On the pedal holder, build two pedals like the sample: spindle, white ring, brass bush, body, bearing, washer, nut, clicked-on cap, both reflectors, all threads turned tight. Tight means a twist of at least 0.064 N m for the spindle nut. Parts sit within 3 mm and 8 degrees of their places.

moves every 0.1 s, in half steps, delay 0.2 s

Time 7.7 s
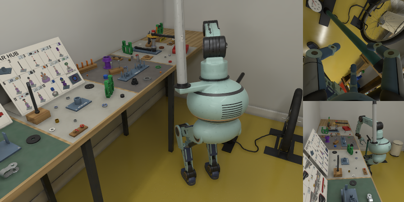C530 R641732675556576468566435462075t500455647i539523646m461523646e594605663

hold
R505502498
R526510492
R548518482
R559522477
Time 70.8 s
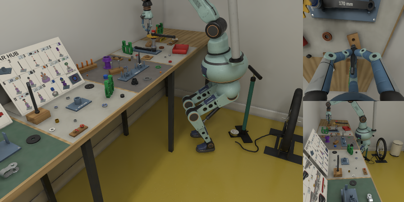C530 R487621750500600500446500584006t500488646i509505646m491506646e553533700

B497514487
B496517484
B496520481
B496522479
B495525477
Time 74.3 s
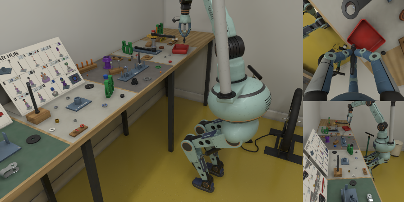C530 R556621697500600500512500599006t500488646i509505645m490505646e574533616

hold
hold
hold
R491470491
R481440480500498500500
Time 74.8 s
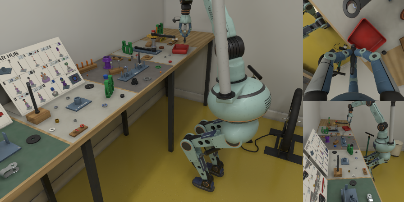C530 R556621697500600500512500599006t500488646i509505646m490505646e574533616

R469414468500496500500
R458402458500496500500t499516491
R445404448500496500500
R435422437500494500500
R423462424498492499500
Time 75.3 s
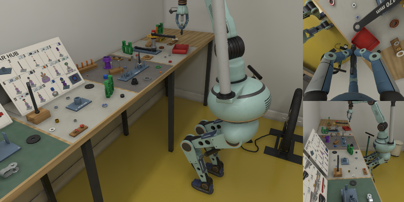C530 R546600687500600501509499600006t500488646i509505646m490505646e573526605

R415498417498492499500
R411516412500492500500
R409520411499492502500
R411520412497492501500
R412520413497492501500
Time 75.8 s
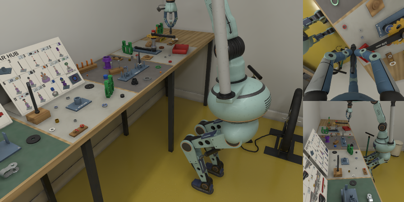C530 R523598665501600501502499600006t500488646i509505646m490505646e570522593

R411522412499492502500
R409520411499492502500
R409520411499492502500
R411522412500492500500
R411522412500492500500
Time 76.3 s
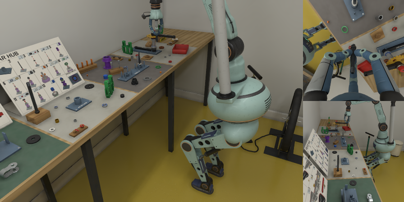C530 R499603641501600501494499600006t500488646i509505646m490505646e564522588

R411520412499492502500
R411520412497492501500
R411520412497492501500
R412524415499492502500
R413530416499492502500
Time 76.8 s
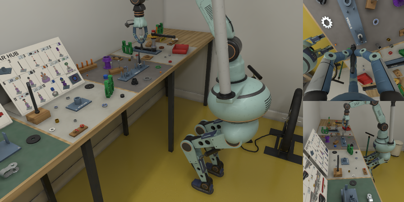C530 R474609618501600501487500599006t500488646i509505646m490505646e552528585

R422544422499492502500
R430558432499492502500
R456560457
R480554482
R494532495
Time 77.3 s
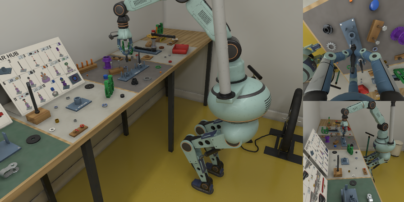C530 R455622599501600501481499598006t500488646i509505646m490505646e537538581

hold
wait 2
Rt499516491i485489489m517488488
hold
hold
R502498501
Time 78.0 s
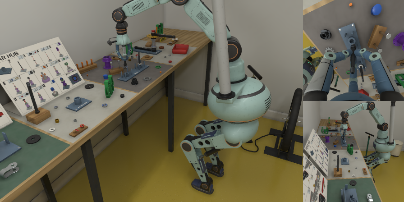C530 R454626598500600500481500598006t500488646i509505646m490505646e535539581

hold
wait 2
R502520496497498501500
R505538494496498500500
R505544494496498500500
R503540495
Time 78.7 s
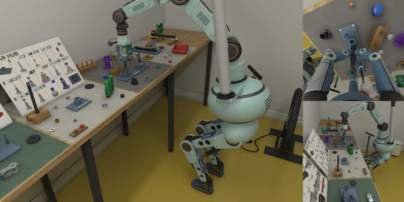C530 R455630598500600499480501598006t500488646i509505646m490505646e535539582

R501532498
R500526500
R500524500t499517490i485488489
R500520500
R500512500t499516490
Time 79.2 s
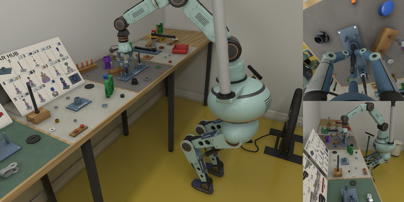C530 R455639597500600498479502598006t500488646i509505646m490505646e533542582

Rt499516490
Rt499516490
Rt499516491m517489488
Rt499513494i489491493m513491492
Rt500504498i496497498m505497498
Rt500499500i501501500m499501500
